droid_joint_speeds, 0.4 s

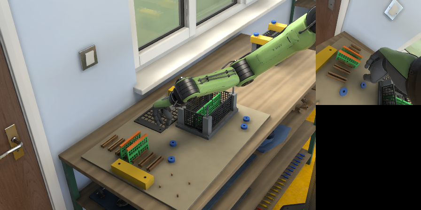R joints 22 43 79 -98 77, 473 -571 171, -2 -5 -100, -6 -100 5, 19, tips 15 30 124, 24 63 125, 7 64 125, -10 40 66. Torso joints 837. Base. Camera 1358 207 1037, -62 -56 -55, -64 77 -6

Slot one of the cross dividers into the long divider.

[0.02, -0.01, -0.02, 0.01, -0.01, 0.81, 0.000, 0.000, 0.000, 0.000, 0.000, 0.000, 0.000, 0.000, 0.000, 0.000, 0.000, 0.000, 0.000, 0.120, 0.000, 0.000]
